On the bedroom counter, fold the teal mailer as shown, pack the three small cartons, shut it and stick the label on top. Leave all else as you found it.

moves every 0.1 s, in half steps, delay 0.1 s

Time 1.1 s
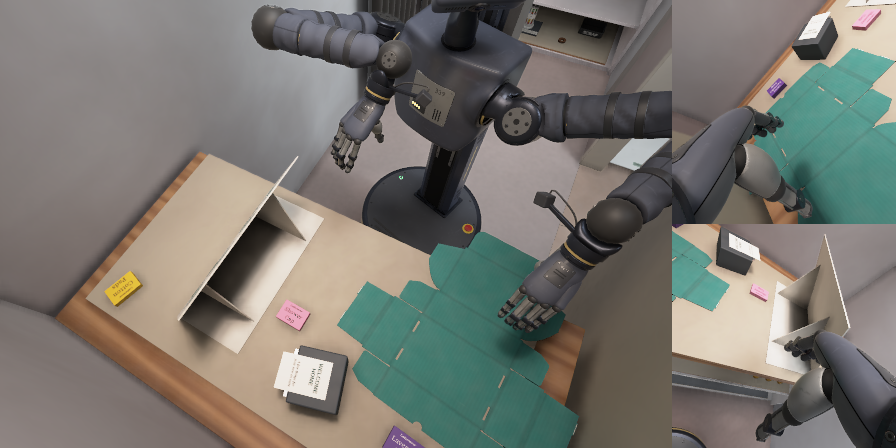C562 R503684393500600500428500431096t515488623i521606624m504606625r487607622l472604602e452641452 L580691306500600500572500569096t515512623i521394624m504394625r487393622l472396602e660638371

hold
R500498500 L500496500
R500490500e500490500 L500490500e500490500
R500478500e500478500 L500480500e500478500
R501470501e500468500 L500470500e500468500
R501462501e500462500 L499460501e500464500
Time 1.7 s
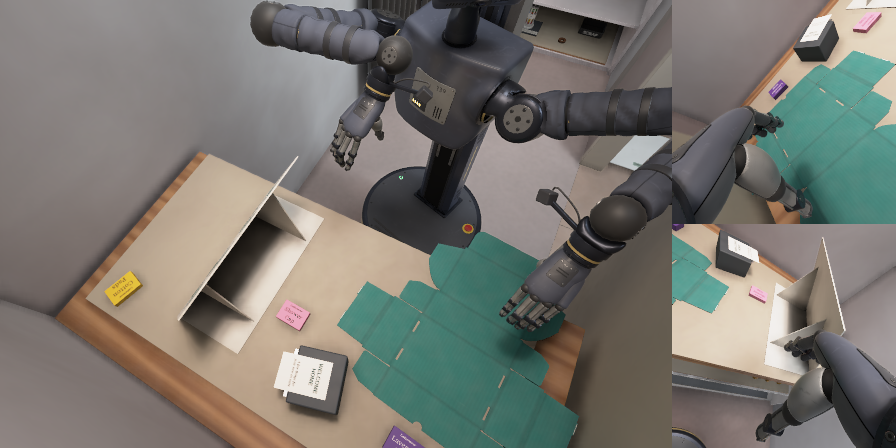C562 R503680393500600500428500431096t515488623i521606624m504606625r487607622l472604602e452636452 L580686306500600500572500569096t515512623i521394624m504394625r487393622l472396602e660633371

R499454501e501458501 L499452501e500460500
R499450501e501458501 L500452500e500460500
R500456500e500460500 L501458501e500460500
R500462500e500460500 L501460501e500460500
R500462500e500460500 L500460500e500460500
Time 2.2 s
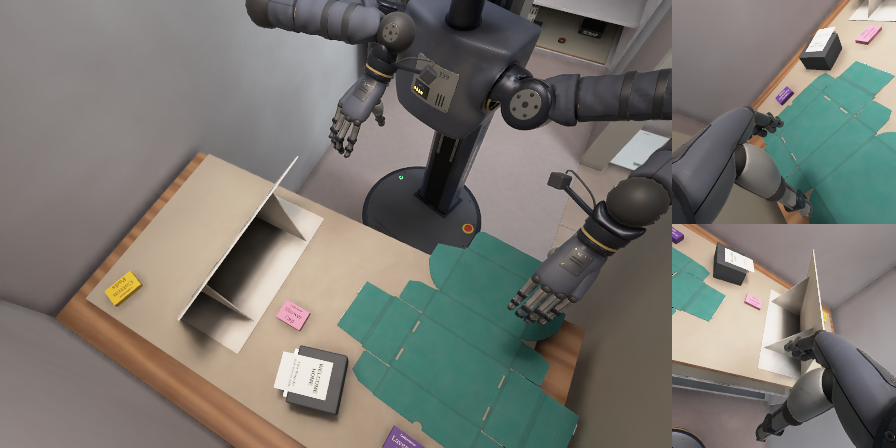C562 R503667393500600500428500431096t515488623i521606624m504606625r487607622l472604602e452625453 L580674306500600500572500569096t515512623i521394624m504394625r487393622l472396602e661622371

R500458500e500460500 L500460500e500460500
R500458500e500460500 L500460500e500460500
R500460500e500460500 L500460500e500460500
R500464500e500462500 L500462500e500460500
R500462500e500462500 L499462501e500462500
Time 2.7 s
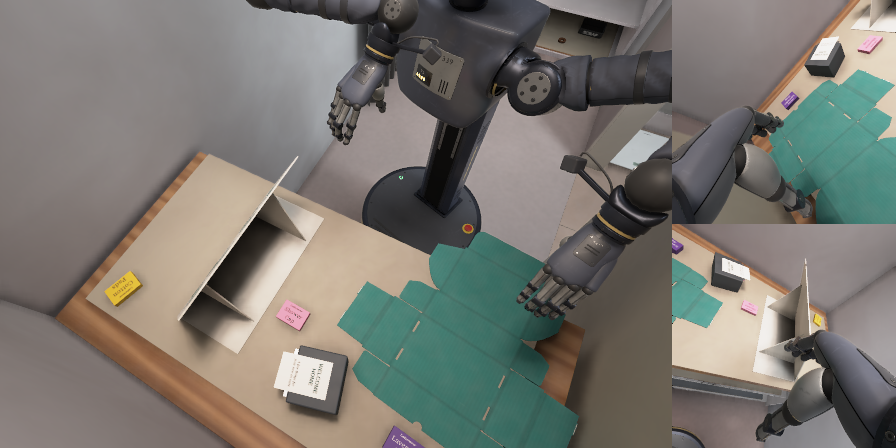C562 R503656393500600500428500431096t515488623i521606624m504606625r487607622l472604602e452614453 L580663306500600500572500569096t515512623i521394624m504394625r487393622l472396602e660611371

R499462501e500462500 L499462501e500462500
R499460501e500460500 L500460500e500462500
R500462500e500460500 L500462500e500462500
R500462500e500462500 L500462500e500462500
R500460500e500462500 L500462500e500462500
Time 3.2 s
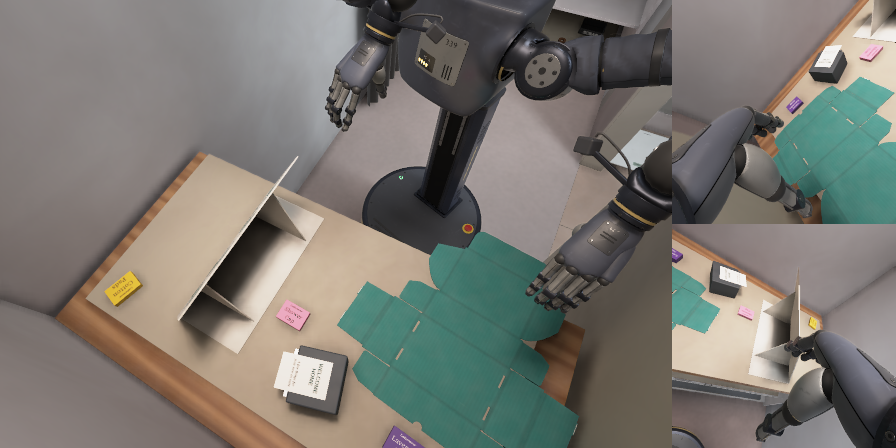C562 R503645393500600500428500431096t515488623i521606624m504606625r487607622l472604602e452603453 L580652306500600500572500569096t515512623i521394624m504394625r487393622l472396602e660601371

R500462500e500462500 L500462500e500462500
R501464501e499462499 L500464500e500462500
R501462501e500462500 L500462503e500460500
R500460500e500462500 L500460503e500462500
R499462501e500462500 L500462500e500462500
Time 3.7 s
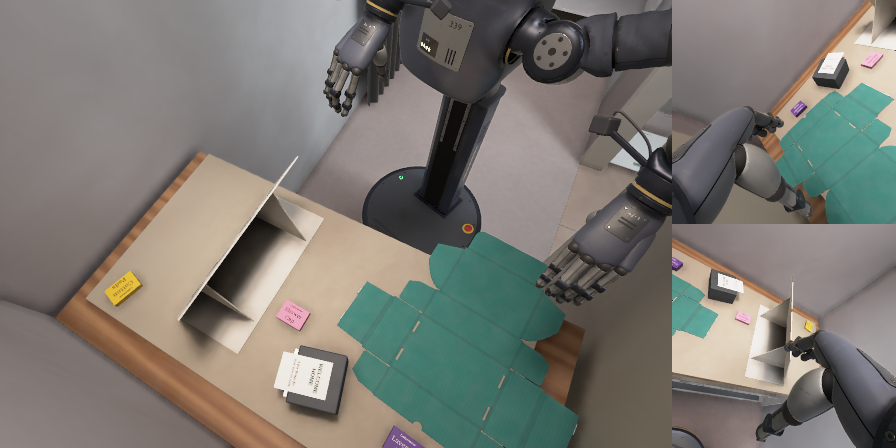C562 R503635393500600500428500431096t515488623i521606624m504606625r487607622l472604602e452592453 L580641306500600500572500569096t515512623i521394624m504394625r487393622l472396602e661590372

R499466501e499464499 L500466500e500462500
R500474500e497466497 L500474500e501462499
R500484500e499478499 L500482500e500474500
hold
hold
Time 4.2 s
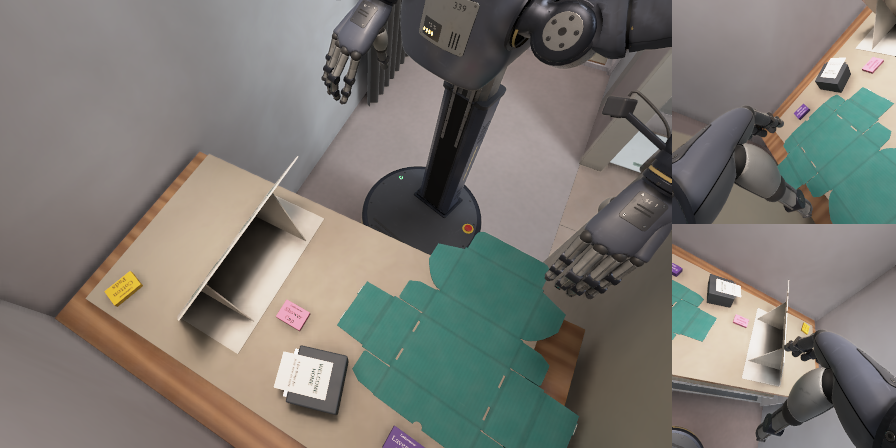C562 R503629393500600500428500431096t515488623i521606624m504606625r487607622l472604602e452585452 L580635306500600500572500569096t515512623i521394624m504394625r487393622l472396602e660582371

hold
hold
hold
B500500495
B500500481
L497500500 B500500463
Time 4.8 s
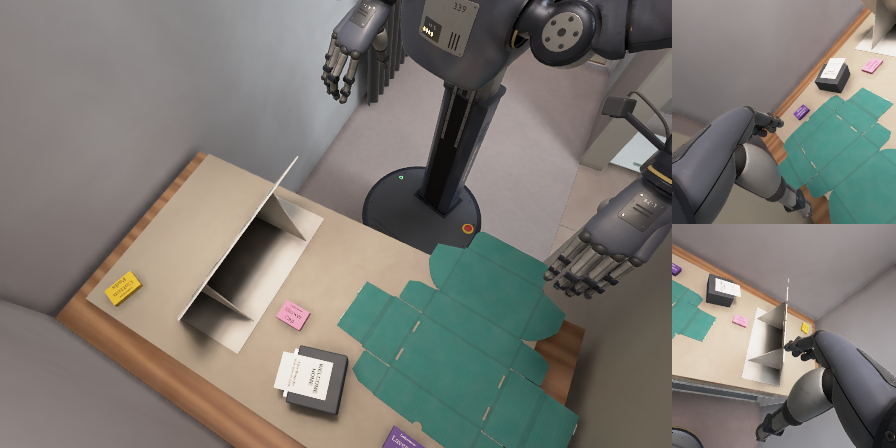C562 R502629395500600500426500432096t515488623i521606624m504606625r487607622l472604602e452585455 L577635306500600500574500568096t515512623i521394624m504394625r487393622l472396602e659582370

L493500502 B500500448
R494500503 B500500442
B500500446
B500500458
B500500475
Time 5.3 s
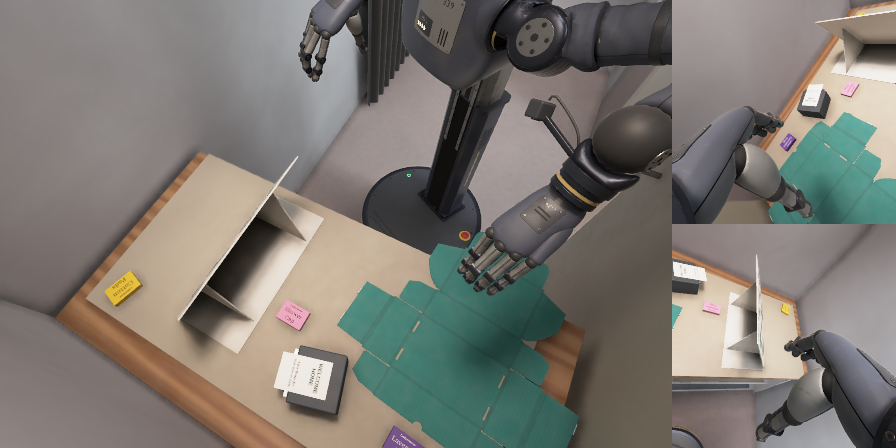C562 R490629409500600500415500448096t515488623i521606624m504606625r487607622l472604602e453585478 L546635308500600500585500552096t515512623i521394624m504394625r487393622l472396602e639582354

hold
L506500497
hold
R500500500 L500498500
hold
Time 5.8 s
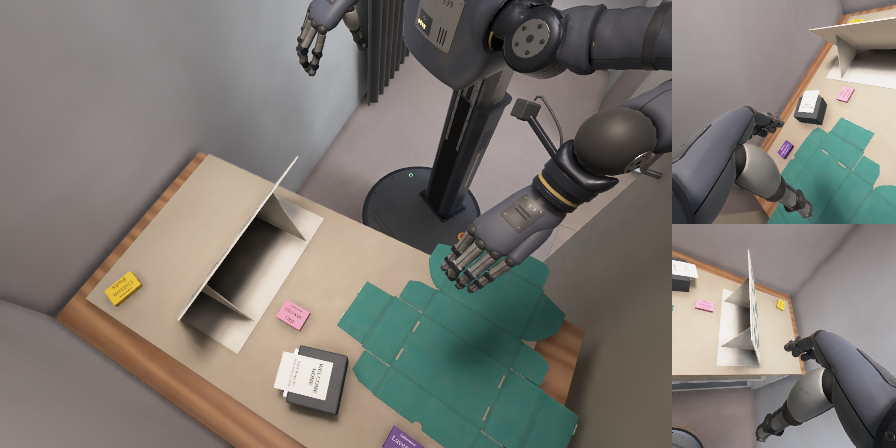C562 R490629410500600500414500449096t515488623i521606624m504606625r487607622l472604602e453585479 L545635308500600500586500551096t515512623i521394624m504394625r487393622l472396602e638582353

hold
hold
hold
hold
L497504500
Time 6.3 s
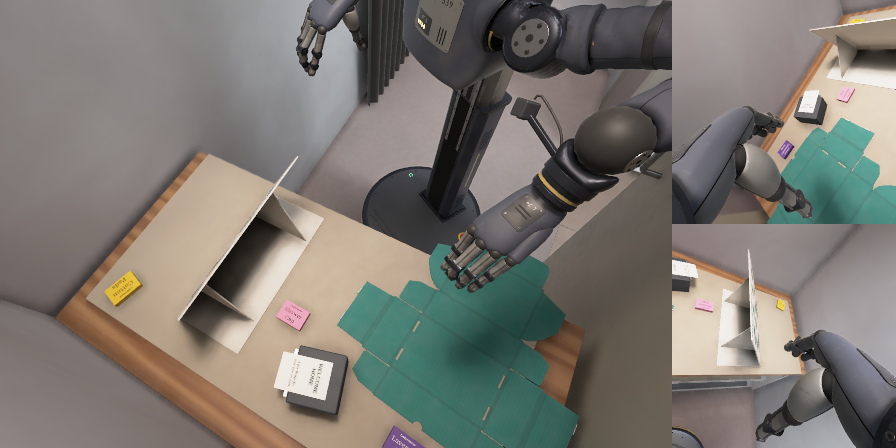C562 R490629410500600500414500449096t515488623i521606624m504606625r487607622l472604602e453585479 L545635308500600500586500551096t515512623i521394624m504394625r487393622l472396602e638582353

L493508502500504497500
L489514503500506497500e495516482
L485522505498508496500e493524475
L480528504498512496500e492530471
L476534505500514494500e485534464
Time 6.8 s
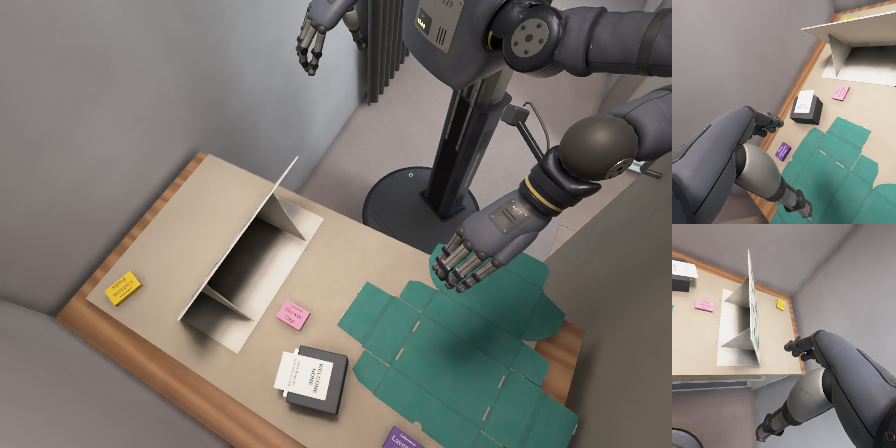C562 R490629410500600500414500449096t515488623i521606624m504606625r487607622l472604602e453585479 L541640309503600499589498545096t515512623i521394624m504394625r487393622l472396602e636587347

L472538507498514493500e480540460
L468542508497516494500e477550457
L462546511496518496500e476560456
L459550511496518496500e469564454
L457552514496516496500e467572456
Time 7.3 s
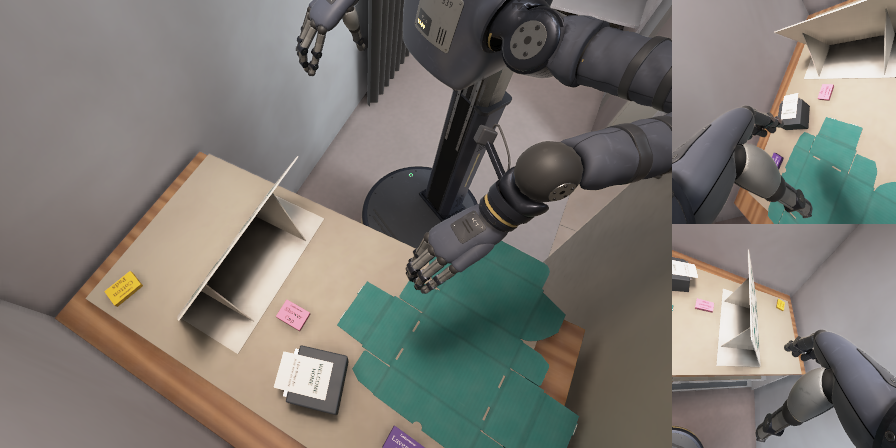C562 R490629410500600500414500449096t515488623i521606624m504606625r487607622l472604602e453585479 L532652311508600496595494531096t515512623i521394624m504394625r487393622l472396602e630602335

L452552516494516497500e460582458
L450552519493516499500
L448550520493514502500
L447550522494512503500
L446548523495510506500e454604487
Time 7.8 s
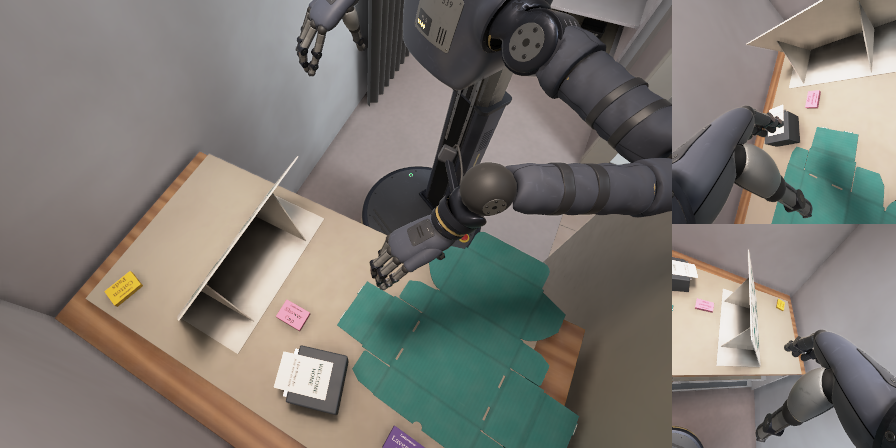C562 R490629410500600500414500449096t515488623i521606624m504606625r487607622l472604602e453585479 L518667316507599489598495518096t515512623i521394624m504394625r487393622l472396602e618626326

L447546525495506506500e449608496
L450546524495504506500e448606506
L451542526496500507500e450604516
L456540527497496509500e450604527
L460536528499494507500e450600536
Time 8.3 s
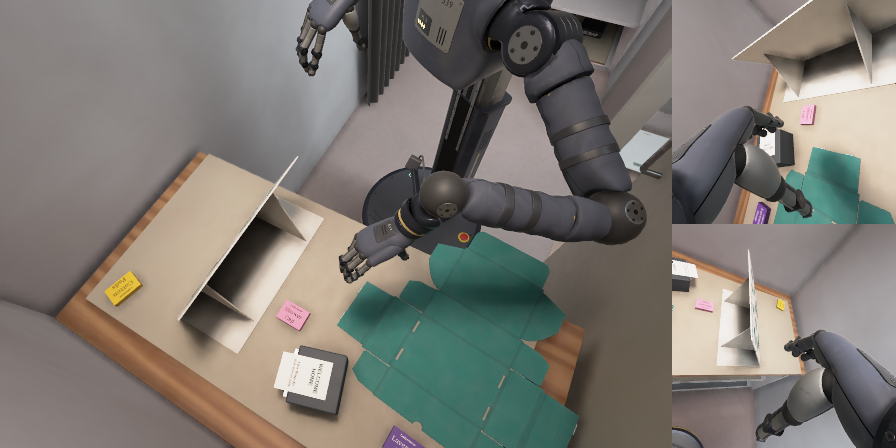C562 R490629410500600500414500449096t515488623i521606624m504606625r487607622l472604602e453585479 L504679322501599486599502516096t515512623i521394624m504394625r487393622l472396602e604656329

L464536527502490507500e451594544
L468534525502488507500e454588550
L474532525503486506500e455582557
L480532525504484504500e457574561
L485530525506484503500e461566562
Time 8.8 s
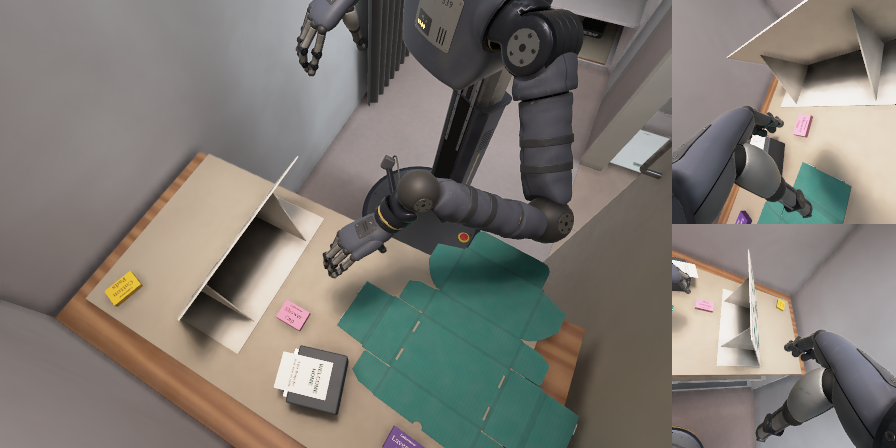C562 R490629410500600500414500449096t515488623i521606624m504606625r487607622l472604602e453585479 L496689329497599488596506528096t515512623i521394624m504394625r487393622l472396602e591680344

L488530524507484501500e464558562
L492528523506484500500e467548559
L497526521507484498500e471540558
L498522520507484498500e474534555
L501520517507486498500e478528550
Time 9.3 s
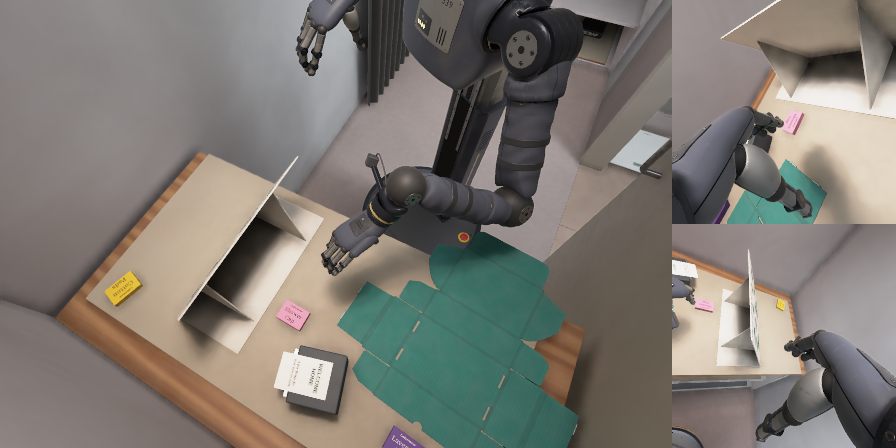C562 R490629410500600500414500449096t515488623i521606624m504606625r487607622l472604602e453585479 L494696336498600495590504543096t515512623i521394624m504394625r487393622l472396602e582693360

L502518515507488498500e482522543
L502514513504490498500e486516533
L502512510504494498500e490512526
L502508507504496498500e492508520
L502504504
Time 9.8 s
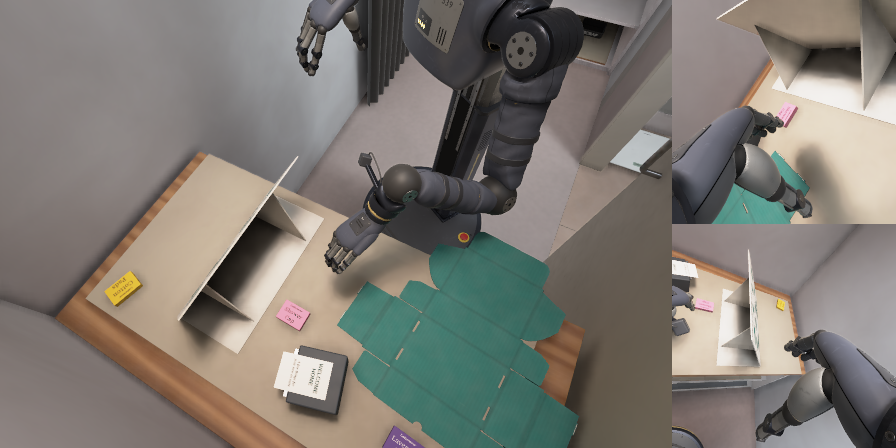C562 R490629410500600500414500449096t515488623i521606624m504606625r487607622l472604602e453585479 L495700339500600500586500550096t515512623i521394624m504394625r487393622l472396602e579697369

L500502503
hold
hold
hold
B499500504
B497500514
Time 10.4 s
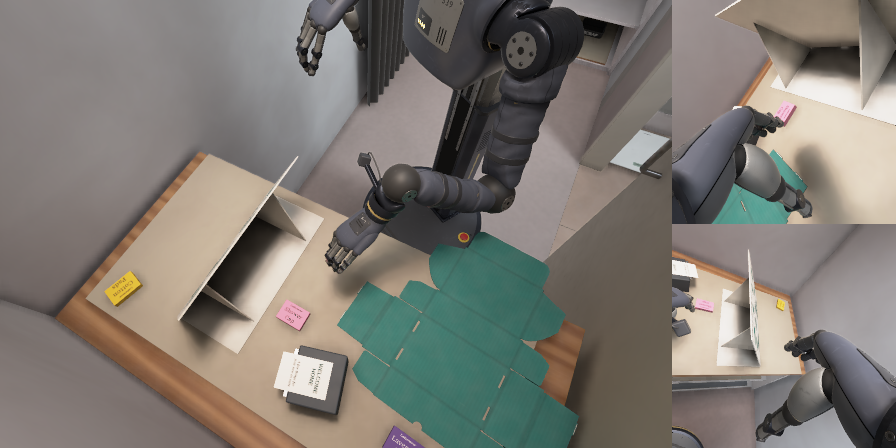C562 R490629410500600500414500449096t515488623i521606624m504606625r487607622l472604602e453585479 L495700339500600500586500551096t515512623i521394624m504394625r487393622l472396602e579697370

B495500527
L504498498500498500500 B492500540
R506500497 B489500552
L506500500 B487499561
B486499568
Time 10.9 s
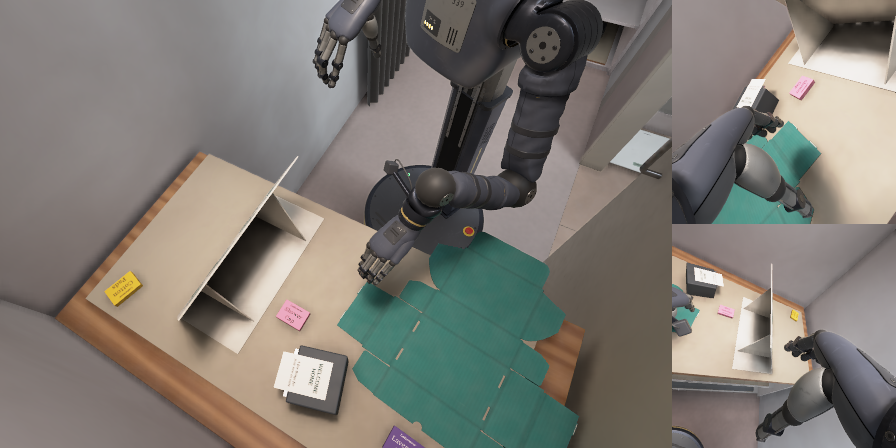C562 R503629400500600500424500435096t515488623i521606624m504606625r487607622l472604602e456585462 L520700331500600500576500565096t515512623i521394624m504394625r487393622l472396602e598697375

B486499572
L500498500 B485499574
B485499573
B485499570
B487499565
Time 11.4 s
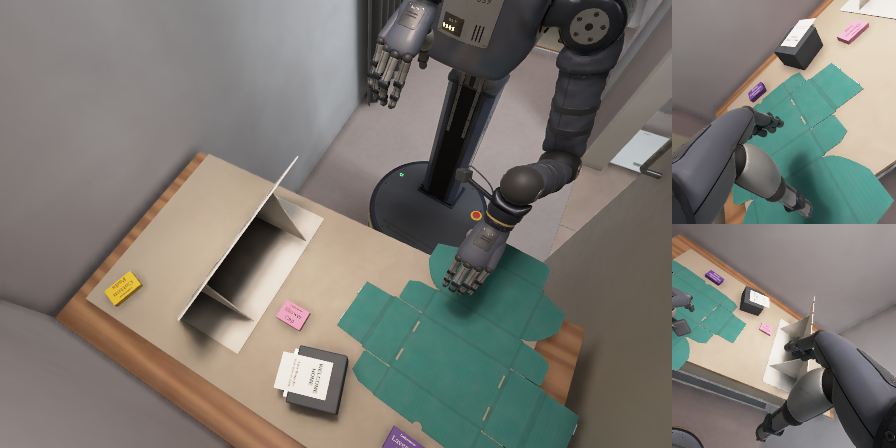C562 R528629389500600500444500417096t515488623i521606624m504606625r487607622l472604602e466585436 L564700328500600500555500583096t515512623i521394624m504394625r487393622l472396602e626697391

B488499557
B490499547
L496500502 B493500535
B496500522
R496500499 L496500499 B498500509
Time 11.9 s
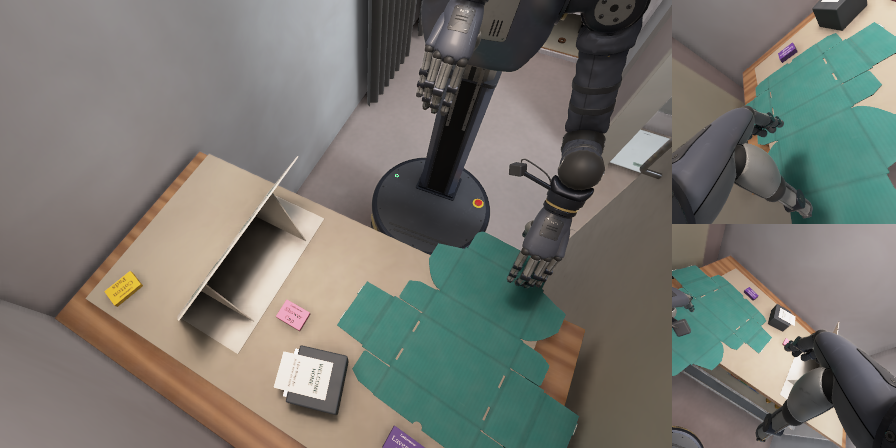C562 R544629386500600500459500409096t515488623i521606624m504606625r487607622l472604602e475585422 L589700331500600500541500591096t515512623i521394624m504394625r487393622l472396602e640697404

R494500500 L494500497
L496500499
hold
hold
hold
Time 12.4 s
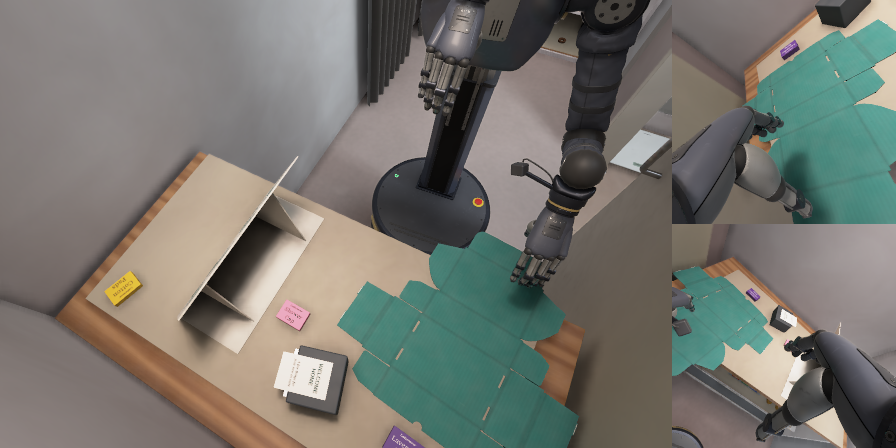C562 R544629386500600500459500409096t515488623i521606624m504606625r487607622l472604602e474585422 L589700331500600500541500591096t515512623i521394624m504394625r487393622l472396602e640697404

Rt504502501i500502499
Rt531521502i501510496m500507499r500502499
Rt555551491i503526485m500518496r499512496l498504498
Rt555578471i505533477m500532489r497520491l494509493
Rt521589454i505528477m500537480r496532480l490515487
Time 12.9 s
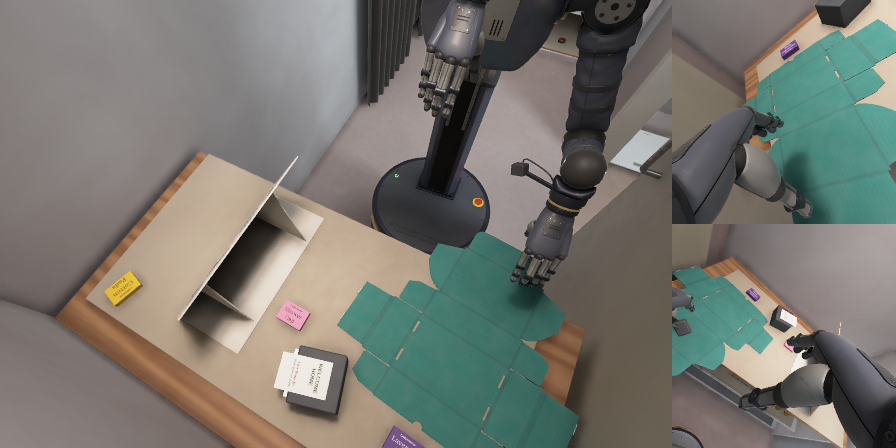C562 R544629386500600500459500409078t570533616i524627613m504625621r486618618l470607601e474585422 L589700331500600500541500591096t515512623i521394624m504394625r487393622l472396602e640697404

Rt490569460i503518483m501524485r496525482l490515485
Ri501508491m501511491
Rt484514493m500506494r499506493
Rt490506498i500501499
Ri500501499r500502498 Lt503498501i500498499
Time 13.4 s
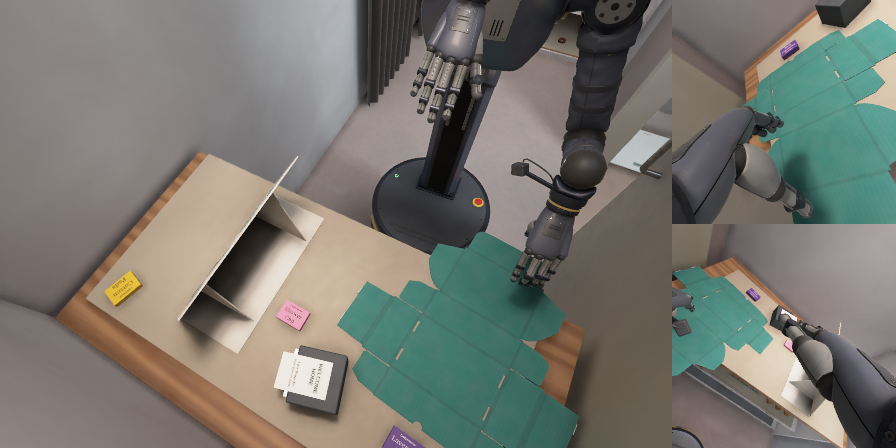C562 R544629386500600500459500409030t558602576i526641601m504652603r482644598l461620589e474585422 L589700331500600500541500591096t515512623i521394624m504394625r487393622l472396602e640697404

Rm500501499 Lt530479502i501490496m500493499r500498499
Rt499501499i500501498 Lt555449491i503474485m500482496r499488496l498496498
Rt501500499 Lt556422471i505467477m500468489r497480491l494491493
Lt521411454i505472477m500463480r496468480l490485487
Rt499500500i500501499 Lt490431460i503482483m500476485r496476482l490485485
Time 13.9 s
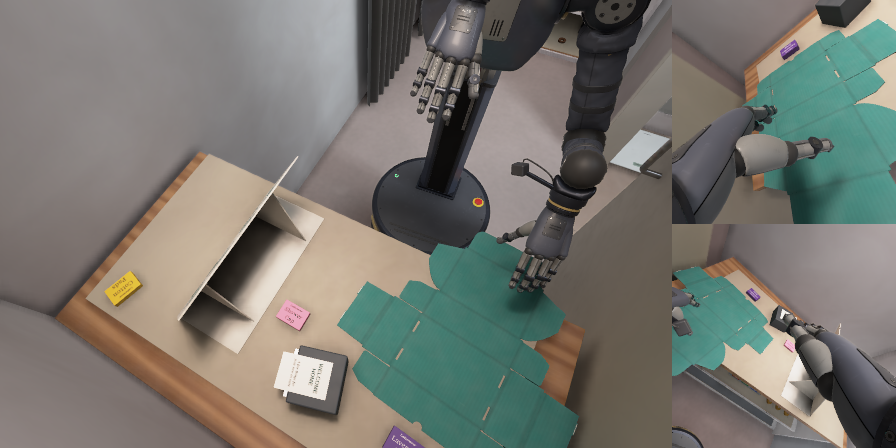C562 R544629386500600500459500409028t556604574i526640601m504653602r482645598l460620589e474585422 L589700331500600500541500591059t580437599i525365606m504362615r485372612l467389598e640697404

Rt499500500i500501499 Li501492491m501489491
Lt485485492m501494494r499494493
Ri500502498 Lt490495499i500499499
Ri501502497 Lt494497499i500499499
R501502499500498500500i500501498
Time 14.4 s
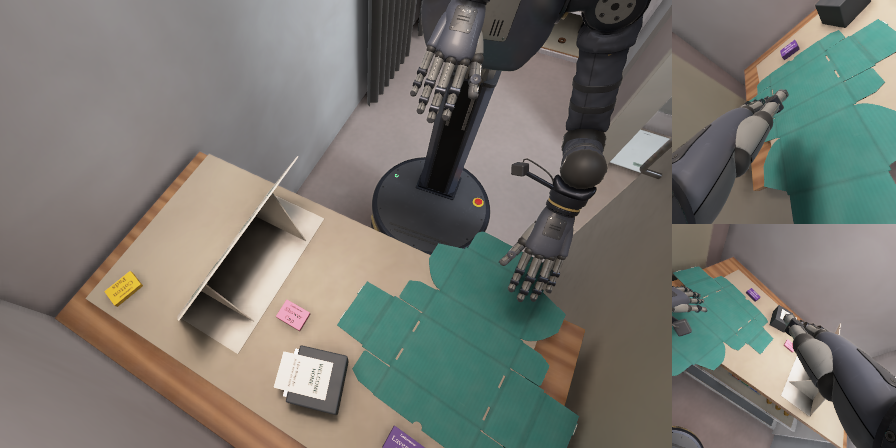C562 R544629386500600500459500409029t555604574i526642599m504653602r482645598l460620589e474585422 L589700331500600500541500591030t557397576i526358600m505347602r482356597l460380589e640697404

R505504494501494499500 Lt499499499i500499498
R510506490503490497500i500500499e497524489 Lt501500499
R512510484503486494500i500501499e497538483 Lt500500499
R515514481504482493500i500501499e495544482 Li500499499
R516516477504480493500i501504495e494552480 Li500499499
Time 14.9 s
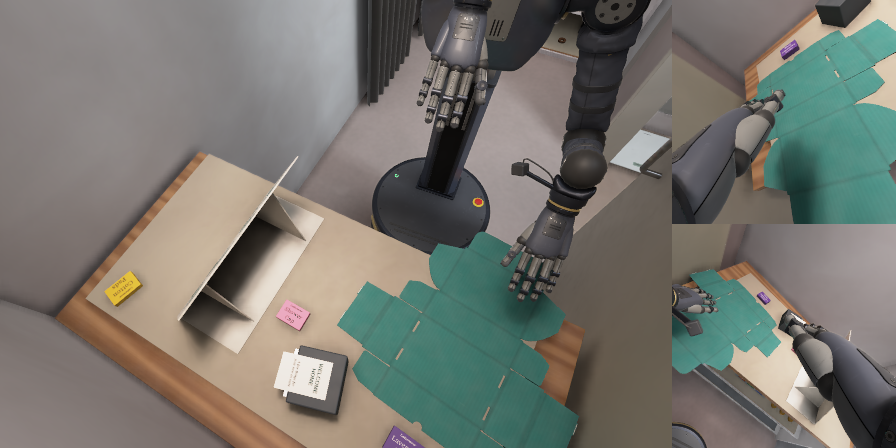C562 R547631383504600503469504405028t555604574i526640602m504653602r482645598l460620589e473593419 L589700331500600500541500591028t555396574i526360601m505347602r482356597l460380589e640697404

R517518472503478491500e494562480
R519522468501474490500e495570482 Li500498498
R517526464501474490500e495582482 Li501498497
R514530461498474490500i500503496e498590485 Li500499498
R510536457497474489500e501596490
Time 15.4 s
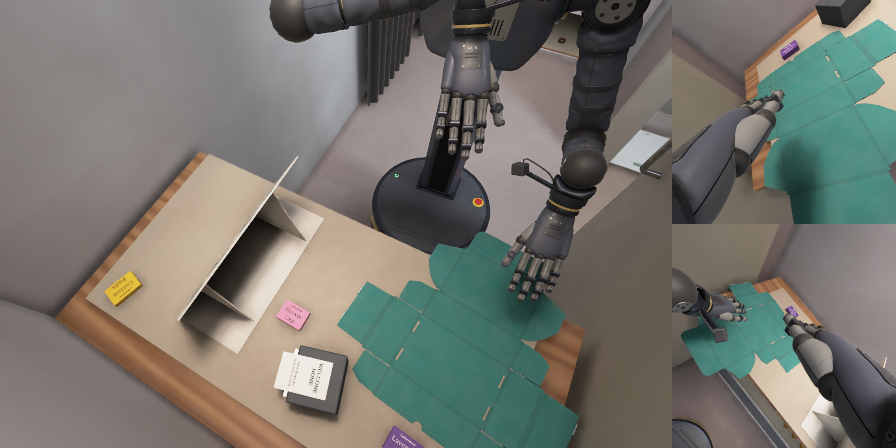C562 R552638374511599506493507400028t555604574i527640601m504653602r482645598l460620589e473613414 L589700331500600500541500591028t555396574i526359600m505347602r482356597l460380589e640697404

R507540454497474489500e504602496 Li500500499
R501546452495476490500e506606503 Li500499499
R495554452491478492500e509608511 Li500499499
R488562454491480495500e513612518 Li501496495
R480570457493484496500e517610526
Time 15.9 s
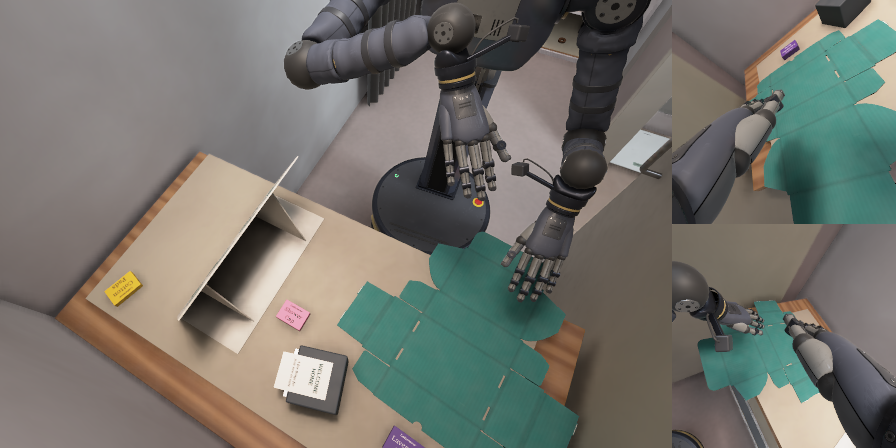C562 R552651361518598504516501401028t555604574i526640601m504653602r482645598l460620588e475642415 L589700331500600500541500591028t555396574i526360601m505347602r482356597l460380589e640697404

R475580460491486497500e520606535
R472588466492488500500e523602540
R468594473493490504500e526598546 Li500497496
R464600480495492506500l500502497e529590551
R463604487497494509500e530582556
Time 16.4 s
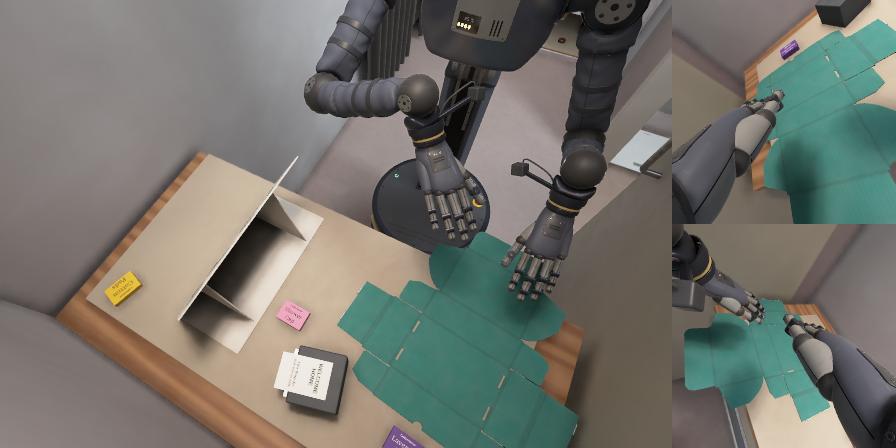C562 R543676352517599501527496404028t555604574i526641601m504653602r482645598l460621588e482670427 L589700331500600500541500591028t555396574i526360601m505347602r482356597l460380588e640697404

R462604497498494511500e530572556
R463602507499494513500e529564557
R465600514500494511500e527556556
R468594517503494511500e527548553
R472584521503496511500e526538546
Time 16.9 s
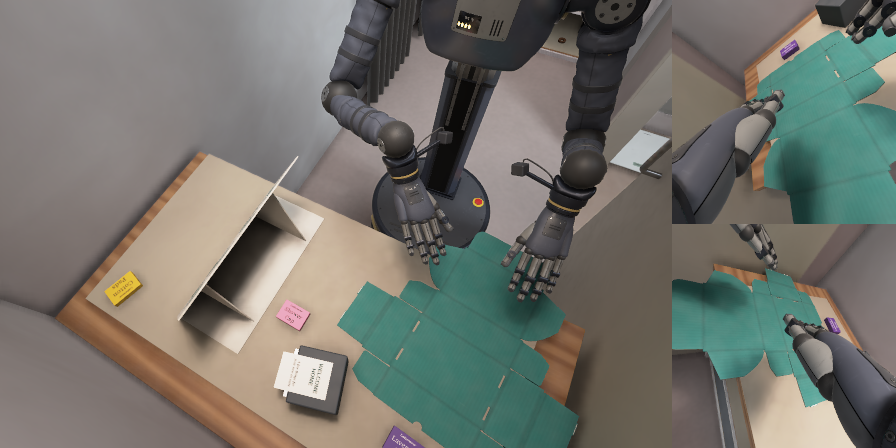C562 R533704354506600502533500406028t555604574i526641601m504653602r482645598l461620588e490687442 L589700331500600500541500591028t555396574i526360601m505347602r482356597l460379588e640697404

R478570521503496511500e521530542
R481558520502496510500e517524535 Ll500498497
R486546517502496507500e514518526
R491532513503498506500e509512519
R496516507e505506510
